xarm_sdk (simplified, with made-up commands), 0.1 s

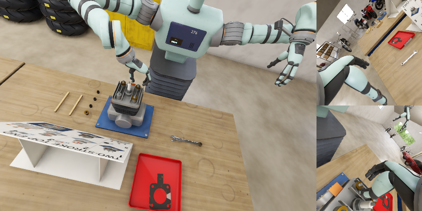R 455 -168 246, 0 -1 -100, -3 100 -1, 32, tips 12 17 105, 20 62 105, 5 62 105. L 391 329 397, 0 0 -100, -100 0 0, 81, tips 13 10 103, 18 -89 104, 3 -90 105. Base. Camera 871 -115 665, -60 8 -79, -14 97 20
right.set_servo_cartesian([454.6, -168.2, 245.6, -179.7, 0.1, -178.3])
right.set_gripper_position(340)
right.move_thumb(12.4, 17.1, 104.6)
right.move_index(19.7, 61.8, 105.0)
right.move_middle(5.1, 62.1, 105.3)
left.set_servo_cartesian([390.9, 329.1, 396.9, 179.9, 0.0, -90.0])
left.set_gripper_position(850)
left.move_thumb(12.7, 10.3, 103.3)
left.move_index(17.8, -89.0, 104.3)
left.move_middle(3.4, -89.5, 105.2)
base.move(0.0, 0.0, 0.0)

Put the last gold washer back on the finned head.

right.set_servo_cartesian([458.2, -179.0, 272.0, -179.7, 0.1, -178.3])
right.set_gripper_position(337)
right.move_thumb(12.7, 17.1, 103.8)
right.move_index(19.8, 61.8, 105.0)
right.move_middle(5.1, 61.9, 105.3)
left.set_servo_cartesian([391.4, 329.0, 396.7, 179.9, 0.1, -90.0])
